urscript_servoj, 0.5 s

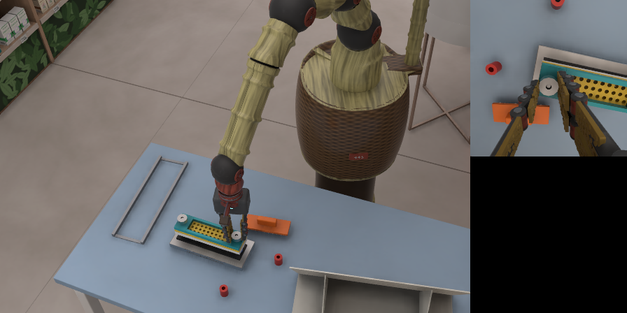R joints 39 31 34 77 0 38 150, 514 -396 110, -1 1 -100, -17 -99 0, 27. Torso joints 409. Base. Camera 1523 -297 1489, -69 -5 -72, 1 100 -8
servoj([0.6866, 0.5391, 0.5891, 1.3505, 0.0002, 0.6672, 2.6258])
rq_move(202)
set_torso([0.409])
set_base([0.000, 0.000, 0.0000])

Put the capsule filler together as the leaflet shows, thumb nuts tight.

servoj([0.6880, 0.5411, 0.5878, 1.3481, 0.0048, 0.6701, 2.9175])
rq_move(173)
set_base([0.000, 0.000, -0.0001])
